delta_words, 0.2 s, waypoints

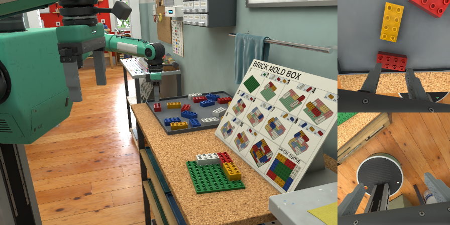R -167 144 586, 0 100 0, -18 0 -98, 110. L -72 387 1308, -1 100 0, 5 0 -100, 44. Base. Camera 451, -2 33 94, 100 5 0

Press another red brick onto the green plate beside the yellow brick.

R right 0 L left 1 away 2 ccw 1 B500500500
